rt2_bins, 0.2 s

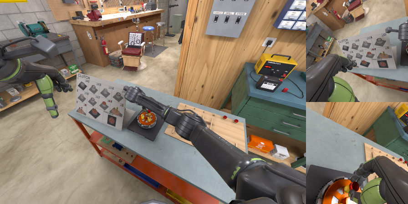R 612 -105 114, 0 0 -100, 46 -89 1, 15, tips 16 33 124, 24 62 125, 6 63 126, -10 43 56, -22 42 51. L 425 194 426, 0 -1 -100, -100 0 0, 96, tips 15 12 123, 21 -106 124, 4 -106 125, -13 -107 122, -28 -104 102. Base. Camera 107 -17 657, 72 -17 -68, -22 -97 0

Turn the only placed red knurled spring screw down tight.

0 128 127 128 128 128 187 207 129 122 129 128 132 129 128 133 129 128 128 128 128 128 128 128 128 128 128 128 128 0 128 128 128 128 128 128 128 128 128 128 128 128 128 128 128 128 128 128
